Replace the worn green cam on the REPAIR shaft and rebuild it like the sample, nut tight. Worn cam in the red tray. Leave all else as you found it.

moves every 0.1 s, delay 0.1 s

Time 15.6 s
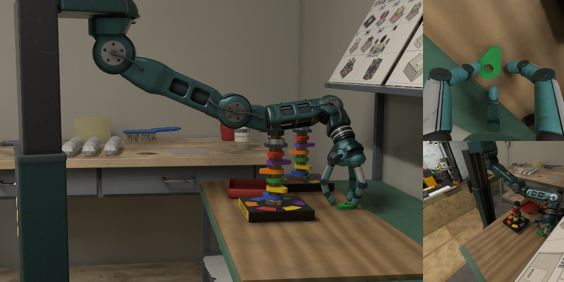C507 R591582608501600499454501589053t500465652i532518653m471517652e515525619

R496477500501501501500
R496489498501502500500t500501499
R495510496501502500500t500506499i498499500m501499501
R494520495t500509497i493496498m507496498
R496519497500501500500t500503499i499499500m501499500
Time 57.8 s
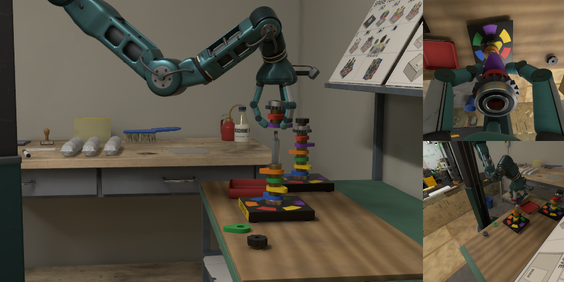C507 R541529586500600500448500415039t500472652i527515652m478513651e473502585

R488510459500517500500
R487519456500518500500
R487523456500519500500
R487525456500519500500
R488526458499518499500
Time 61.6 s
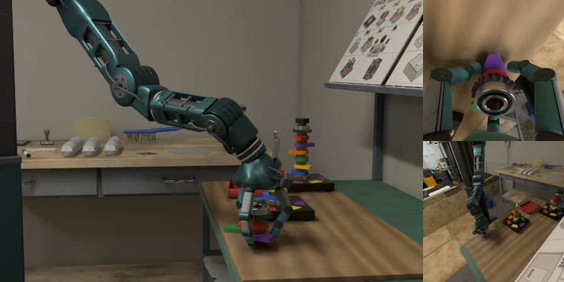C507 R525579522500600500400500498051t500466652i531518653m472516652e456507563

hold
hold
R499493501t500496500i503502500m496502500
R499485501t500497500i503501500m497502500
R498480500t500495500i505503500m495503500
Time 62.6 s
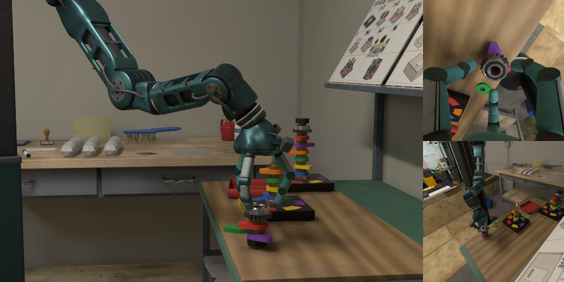C507 R525560523501600499400501498065t500459652i535520652m465520653e454509564

R510471546500497501500t500505499i494497499m506497498
R512473554500497501500t500502500i498499500m502499500
R513473557500496500500t500504499i495497499m506497499
R512474557501495500500t500499501i501500501m499501501
R512475557501495500500
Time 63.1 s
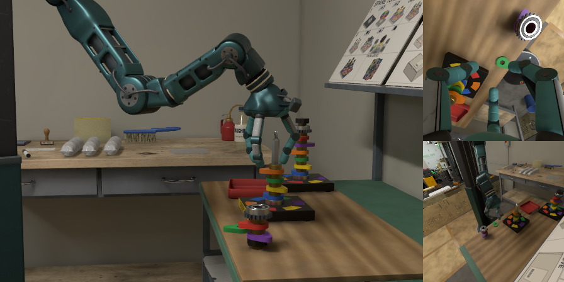C507 R532544550501600499400500492055t500464652i531518652m469518652e457512575

R513475557501495500500
R513476557500495500500
R513477556500495501500
R510481547501495501500
R507486535501496500500
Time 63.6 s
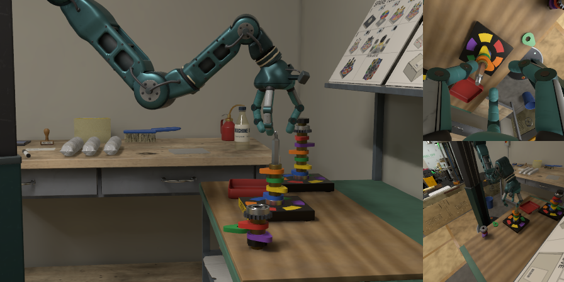C507 R540531581500600499402500483059t500462653i532519653m467519653e465510588

R503492518
R500497505
hold
hold
hold
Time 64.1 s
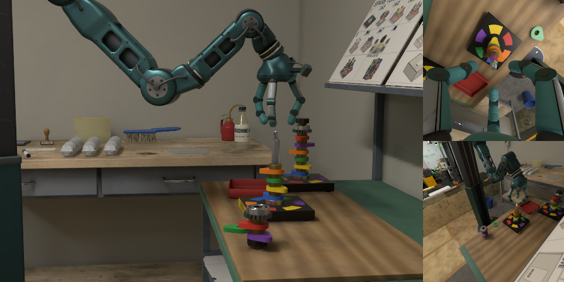C507 R541528588500600500402500480059t500462653i532519653m467519653e469508592

hold
R498501499
R498502498
hold
hold
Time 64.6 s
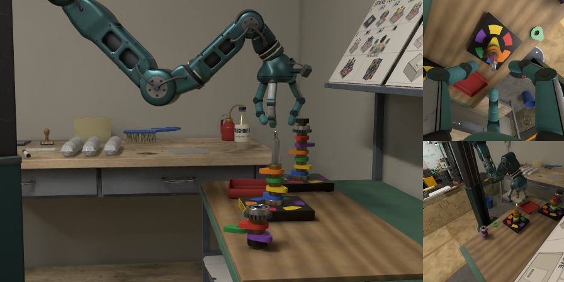C507 R541528588500600500402500480059t500462653i532519653m467519653e468508592

R499500500
hold
R499508500
R500522500
R500535500
R499543500
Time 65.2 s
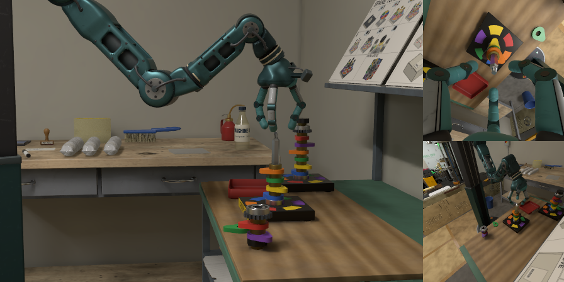C507 R542533588500600500402500480059t500462653i532519653m467519653e467509593

R498543500t500501500i499500500m501499500
R498537500
R499530500t500503499i497498499m503498499
R499525500t500510497i488493496m511494496
R498517499t500504499i495497499m504498499
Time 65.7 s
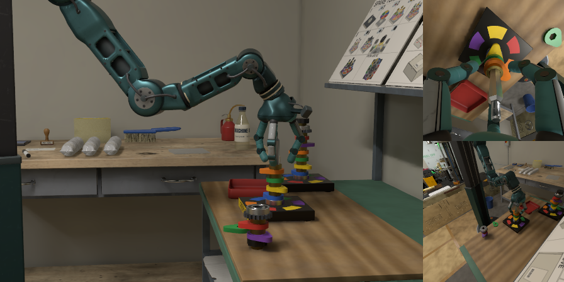C507 R542553588500600500402500480056t500463653i531518653m469518653e461515594

R498508499t500508498i490494497m510494497
Rt500496501i505503502m496502502
Ri506503502m495503502
Rt500495502i506504502m495503503
Ri503501501
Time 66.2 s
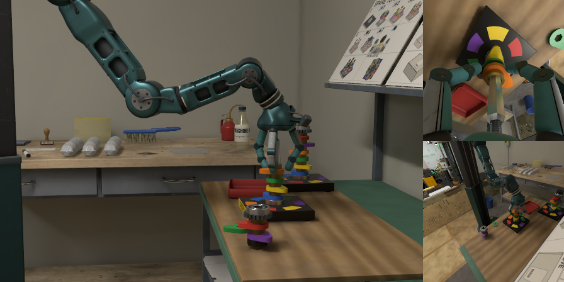C507 R542558588500600500402500480050t500467652i529517652m471517652e459516594

Rt500504500i495497500m504498500
Rt500505500m506496499
Rt500505500i494497499m506496499
Rt500505500i495497499m501499499
Rt500505500i499500499
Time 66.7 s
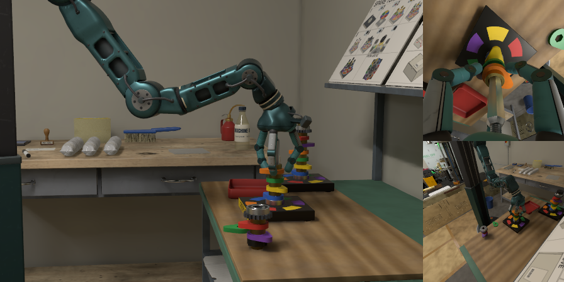C507 R542558588500600500402500480046t500470652i527516653m472516653e459516594

Rt500505500
Rt500501499i498499499m503499499
Rt500508496i486492495m514492495
Rt500517492i475486488m525486489
Rt500522490i469482483m530483484
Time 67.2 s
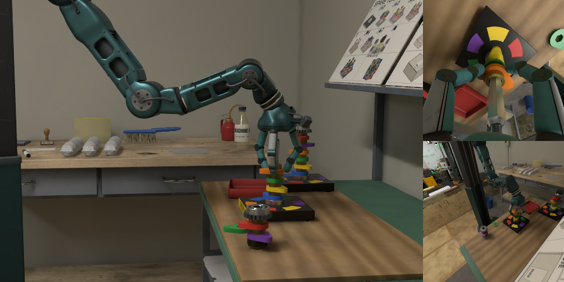C507 R542558588500600500402500480042t500475652i526515652m473516652e459516594

R498495500t500521490
R498486499m529484484
R498475499m529484484
R497464499m529484484
R497459500m529484484
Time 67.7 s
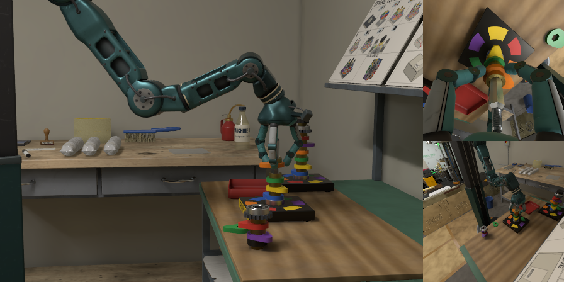C507 R542552588500600500402500480039t500477651i526515652m474515652e461515594

R498457499
R498460498
R498465496500501500500i469483483m530484484
R499477486500502500500t500519491i469483483m530485484
R501492470500504500500i469483483m530485484
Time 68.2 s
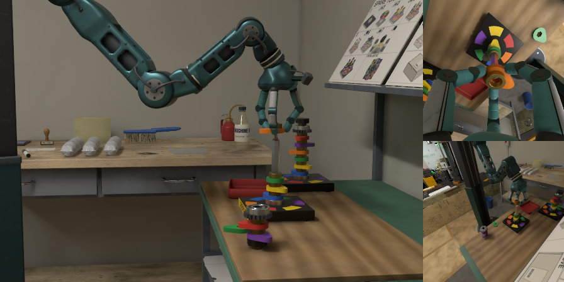C507 R542531587500600500402500481038t500477651i526515652m474515652e468509592

R502509458500505500500i469483483m530485484
R502523453500506500500i469483482m530485484
R501535455500505500500i469483482m530485484
R500543462500504500500i469483483m530485484
R500548470i469483483m530485484
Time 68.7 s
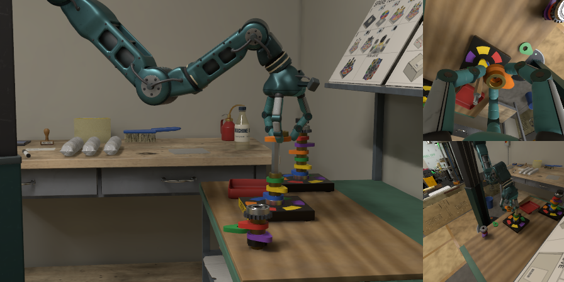C507 R544538567500600500401500489038t500477651i526515652m474515652e467507583

R500552477i469484483m530486484
R500555482i469484482m530486484
R499557488500498499500i469484482m530486484
R499553492500497499500i468484482m530486484
R498544496i468484482m530486484
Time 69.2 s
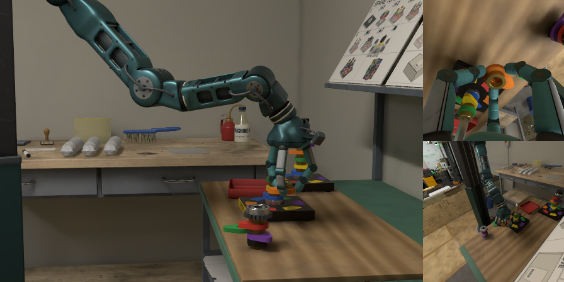C507 R544566554499600501400499490038t500477651i526515652m474515652e464508578

R498532500499498499500i468484482m531486484
R497522501i469484482m531486484
R497512501t500510496i483491493m516493494
Rt500499500i499500500m501500500
Ri501500500m499500500
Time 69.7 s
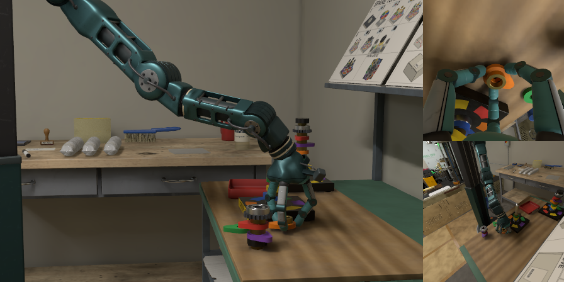C507 R544583553500600500401500487039t500477651i526515652m474515652e468504576

Rt500499500i501500500m499501500
R497499501t500498500i501500500m499501500
Rt500497500i502501500m498501500
Rt500493501i504502500m496502500
Rt500493501m497502500
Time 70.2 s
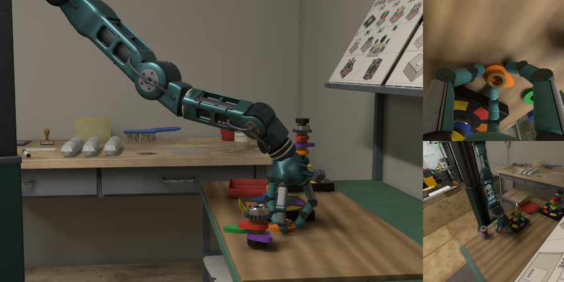C507 R544583553500600500401500487045t500474651i528516653m471516652e468504576

Rt500494501i501501500m499500500
hold
Rt500498500
hold
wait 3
R497498501
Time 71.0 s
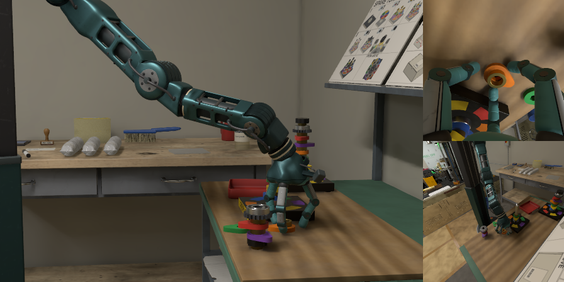C507 R544583553500600500401500487054t500465652i531518653m469518653e468504576

hold
hold
hold
R497489500t500498500i501501500m499501500
R497476502501500499500t500497500i502501500m498501500
R496465509504499498500
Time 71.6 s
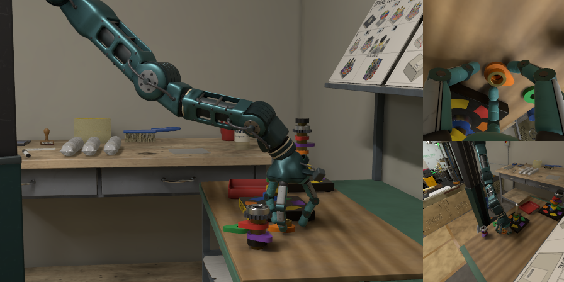C507 R544581553500600500401500487054t500465652i531518653m469518653e467505576

R495457517508497498500t500498500i502501500m498501500
R494452524510495497500
R494450529511494496500
R494450531512493497500
R495450531512493497500
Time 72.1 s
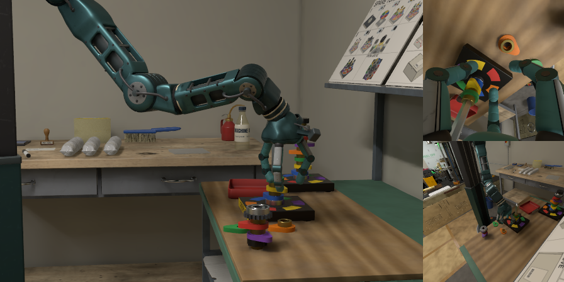C507 R543558564506599513402508482060t500462652i533519653m467519653e461511579

R495451532512493498500
R495453532511493498500
R496460526510494498500
R496470519508495499500
R497485510
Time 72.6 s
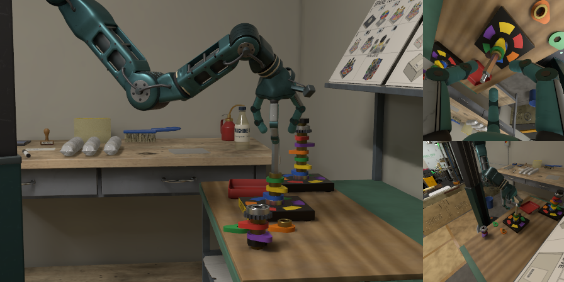C507 R541532581508594533406518472060t500462652i533519653m467519653e463510579

R498495503502499500500
R499500500
hold
hold
hold
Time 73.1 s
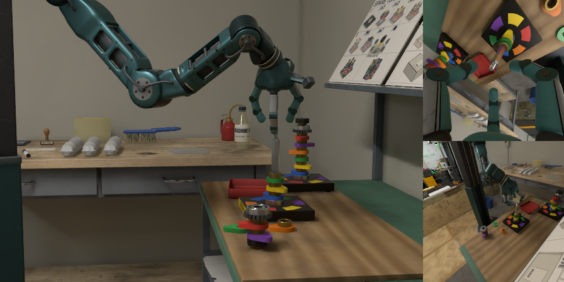C507 R540528584507593537406519470060t500462652i533519653m467519653e464509579

hold
R499501499
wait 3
R499513499
R499526499
R498536500
R498541500
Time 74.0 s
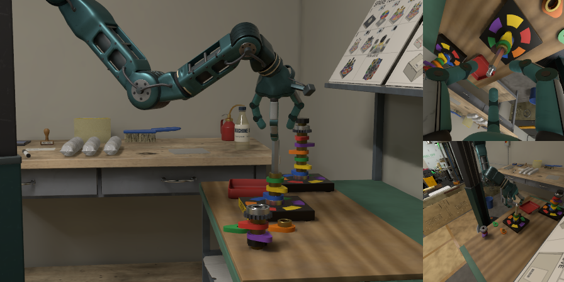C507 R541534584507593537406519470060t500462652i533519653m467519653e462510580

R498543500
R499542500
R499539500
R498535499t500501500i498499500m501499500
R498527499t500504499i494497498m506497498
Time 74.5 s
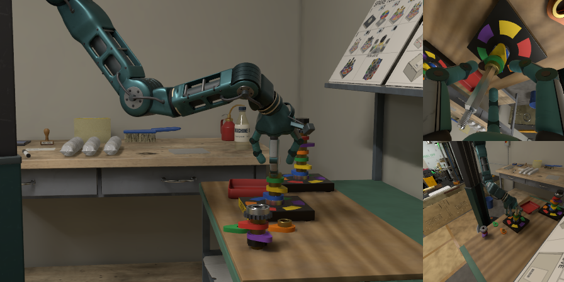C507 R541556584507593537406519470060t500462652i533519653m467519653e458514582

R499520500t500501500i499499500m501499500
R499511500
hold
hold
hold
hold
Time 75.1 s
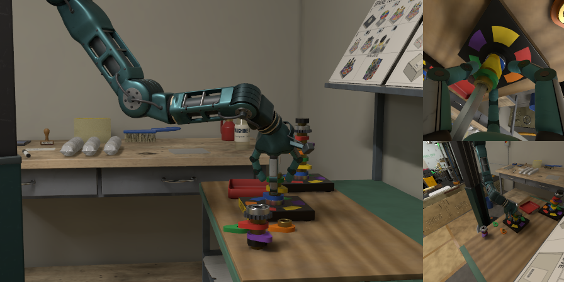C507 R541565584507593537406519470057t500463652i532518653m468518653e457515582

Rt500504500i495497500m504497500
hold
Rt500504500i495497500m504497500
Rt500504500i495497500m500500499
Rt500507498i491495496m510494496
Rt500515494i482489491m521488491
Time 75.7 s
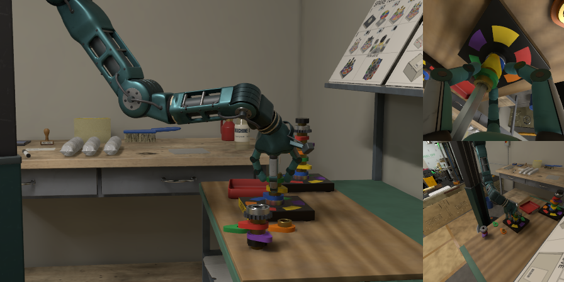C507 R541565584507593537406519470047t500467653i525514653m470517653e457515582

Rt500521491i476486486m529483486
R498500499i483490491
R498497499t500522492i491495496m529483486
R498492499
R498483499
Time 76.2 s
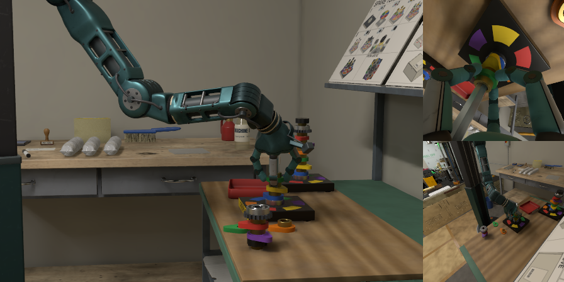C507 R541565584507593537406519470033t500469652i510506646m473516652e457515582

R498472499
R498463499
R498459499
R498458499
R498458499t500522491m528483486
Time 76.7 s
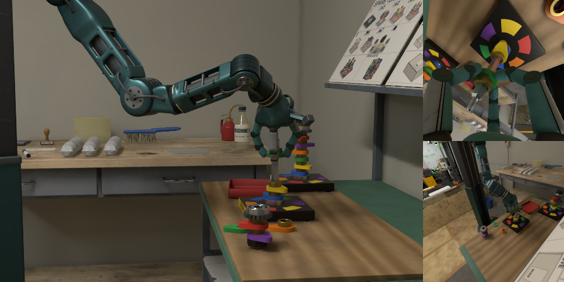C507 R541547584507593537406519470033t500469652i510506646m473516652e458514581

R498458499m528482486
R498458500i492496496m527482486
R497463507m527482486
R496472518500498500500i492496496m527482486
R494486531500495500500i492496496m527482486
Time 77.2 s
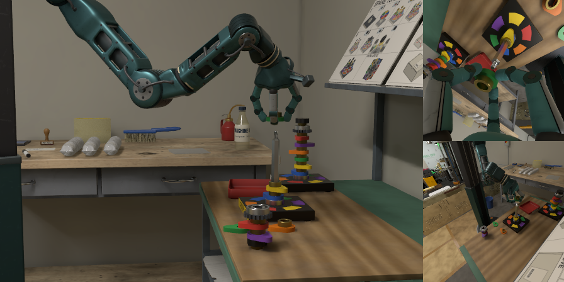C507 R540526586507593537406519470033t500469652i510506646m473516652e464509580

R492502544501493500500t500521491i493496496m526482486
R490515550501492500500m526482486
R490522549500492500500m526482486
R490528547500492500500m526481486
R490532545501492500500i492496496m527481485
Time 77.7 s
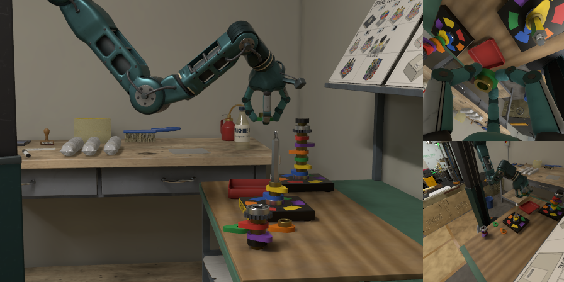C507 R537531610502593537411518458033t500469652i510506646m472516652e462513590

R491535542501493500500t500522491i492496496m527481485
R492537540500494500500i492496496m527481485
R492539539500494500500m526481485
R492541537501494499500i492496496m526481486
R492543532501495499500t499521491i492497496m526481486
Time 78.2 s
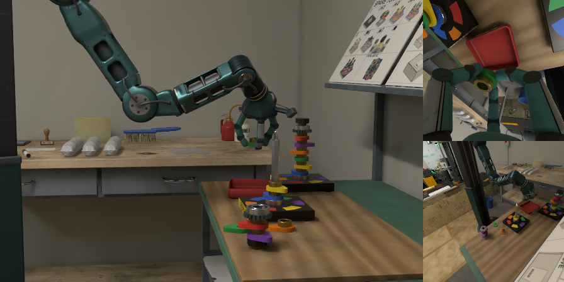C507 R533552633496593537417518447033t500469652i510506646m472516652e455519601

R493544526500497500500i493497496m525481486
R495541519i493497496m525481486
R497533510i493497496m525481486
R498520504501500499500t499521491i493497496m526480485
R498508500t499522491i493497496m526480485
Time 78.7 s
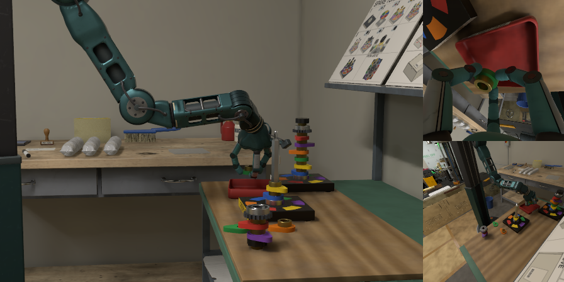C507 R531573644495593537420518443033t500469652i510506646m472516652e452521606

Rt499522491i492497496m526480485
Rt499522491i492497496m526480485
Rt499521491i493497496m526480485
Rt499521491i493497496m526480485
Rt499522491i493497497m526480486
R499498500t499522491i493497497m526479485
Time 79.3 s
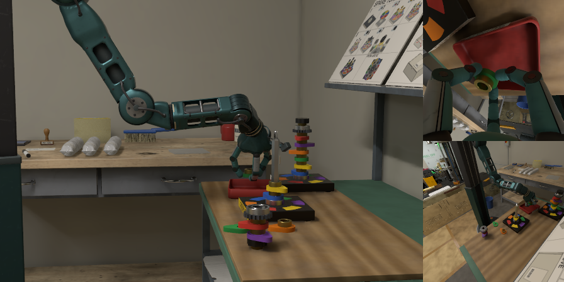C507 R531574644495593537420519443033t500469652i510506646m473516652e452521606

Rt499522491i493497497m526479485
Rt499521491i493497496m526479485
R498499499i494498497m525480486
Rt499521492i494498497m525480486
R498501499t499521492i494498497m525480486
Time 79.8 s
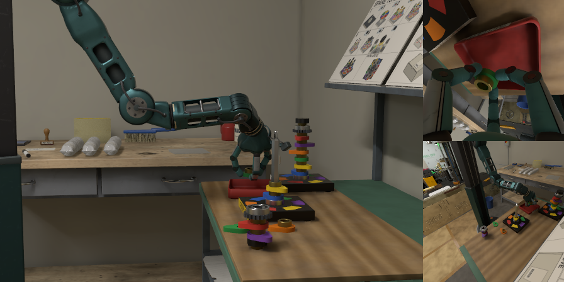C507 R531573644495593537420519443033t500469652i510506646m472516652e452521606

R498509499499500500500t499521491i494498497m525479486
R498516500497500499500t499521491i494498497m525479486
R498516500496500499500t499521492i495498498m524480486
R498513500495500499500t499521492i495498498m524479486
R498511500494500499500t499521492i495498498m524479486
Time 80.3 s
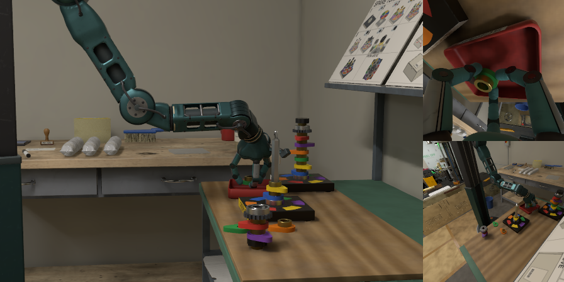C507 R531580644496594533420516442033t500469652i511506647m472516652e452521607

R498509500494500499500t499516494i496499498m520485491
R498505500496500499500t500505498i498500499m507494497
Rt500499500i501500500m499500500
Rt500499500
Rt500499500i502501500m499501500
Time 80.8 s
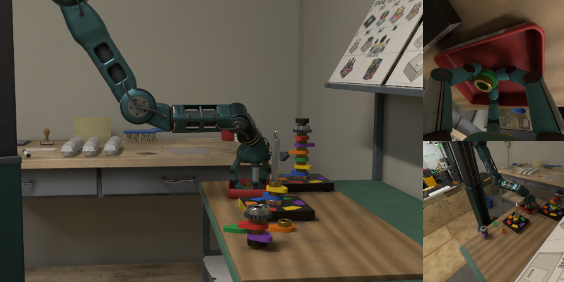C507 R531583645497597526420513441036t500467652i511506647m471517653e452521609

Rt500498500i503501501m499501500
hold
Rt500499500i504503502
Rt500501500i511507503m501499500
R498499499497500500500i513507504
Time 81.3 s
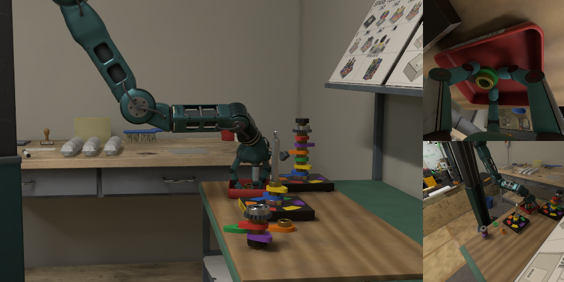C507 R531583644497597526420513441041t500465652i515509648m470518653e452521609

R498498500495500499500i512507503
R498499500494500499500i511506503
R498499500493500499500i509505503
R499498501493500499500i508505503
R499496501493500499500t500502500i504502502m502499500
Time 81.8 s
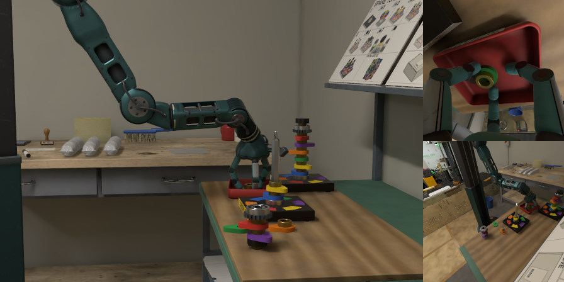C507 R531582644498599515420508440050t500466652i528516652m471517653e451521610

R498489501491500499500t500504499i496497499m506496498
R498483502489500499500t500510497i486492495m513492495
R497484509492500499500t500516495i478487491m520488491
R497489514t500499501i500500501m499500501
R497495510499500500500t500493503i509505504m490506504
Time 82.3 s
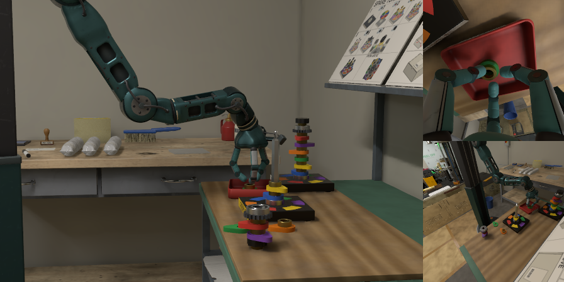C507 R531576647500600501420500440019t500479649i515508647m486508647e451520615

Ri512507505
hold
R499500499
R499502499i500500501m500500501
R498511500i499500500m501500500
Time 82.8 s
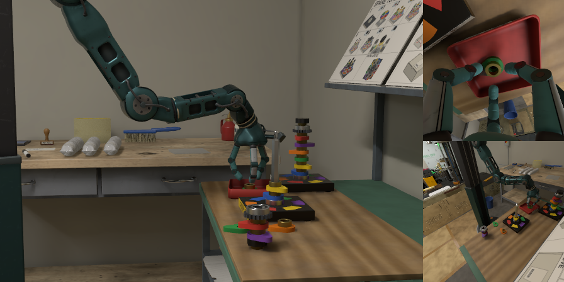C507 R531575649500600500420500440044t500470653i526515652m474515652e452520616

R498518500t500501500
R499508500
R499494499t500503500i498499500m502499500
R499496499t500505499i493496498m507496498
R498505499t500501500i499499500m501499500
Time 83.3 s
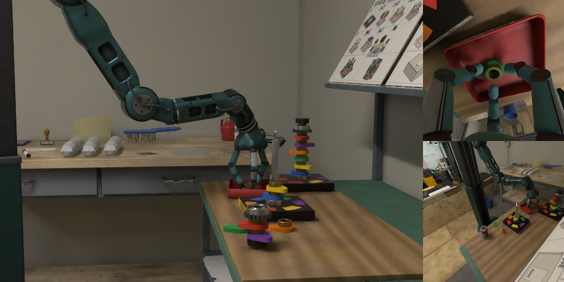C507 R531578649500600500420500440040t500472653i525514652m475514652e452520616

R498506499
Rm498501501
hold
hold
Rt500505500i496498500m504498500
hold
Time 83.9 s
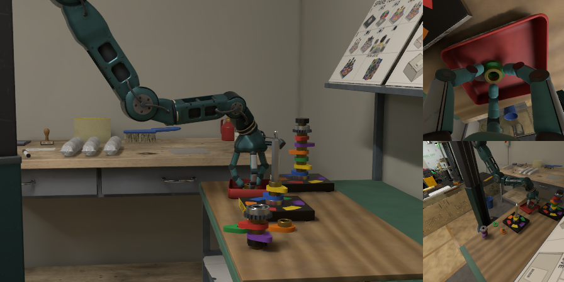C507 R531580649500600500420500440038t500472652i524514652m476514652e452520616

Rt500505500i496498500m504498500
Rt500505500i496498500m504498500
Rt500505500i496498500m504497500
Rt500500499i498499500m500500499
Rt500504498i495497498m505497498
Rt500508496i491495495m510494495
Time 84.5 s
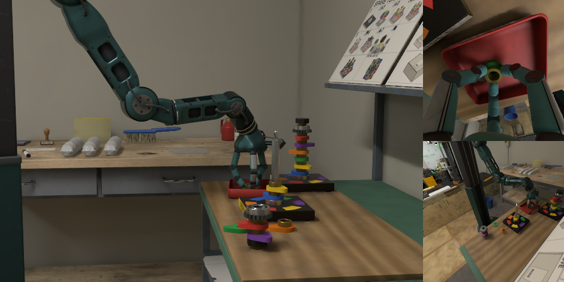C507 R531580649500600500420500440028t500478653i519511653m480512653e452520616

Rt500510496i489494494m512493494
Rt500507497i492495496m509495496
R498494500
R498484500
R495474492
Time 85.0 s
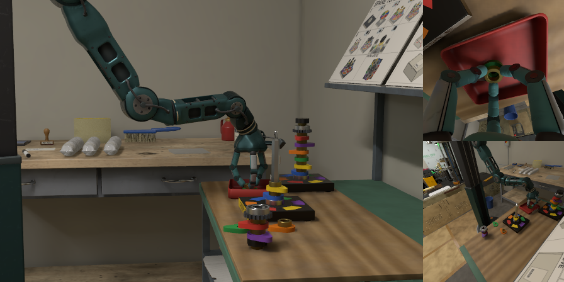C507 R531579649500600500420500440026t500479652i518511652m481511652e452520616

R488468478
R481471463500501500500
R475480450500503500500t500509497i490494496m510494496
R473489441500505500500t500510496i489494495m512493495
R475495436500507500500i488493494m512493494
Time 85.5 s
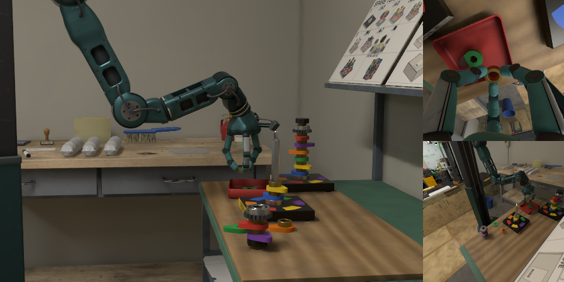C507 R523565635501600500419501441026t500479652i518511652m481511652e444525610

R479500435500509501500
R484504434499510501500
R489507434499511501500
R493508433500511500500
R497510433500511500500
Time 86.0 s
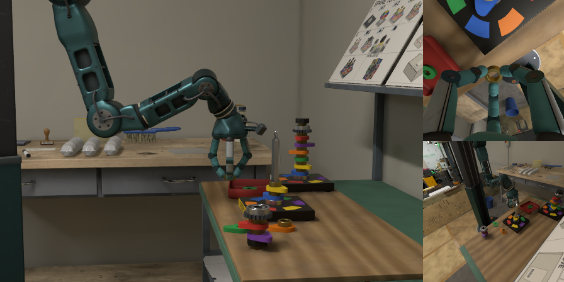C507 R513565600500600500410500456026t500479652i518511652m481511652e433529599

R502511434499511500500t500509496i490494495m511493495
R507512435499510500500t500510496i488493494m512493494
R510514436499508500500
R510515443499506500500
R509515457499504500500
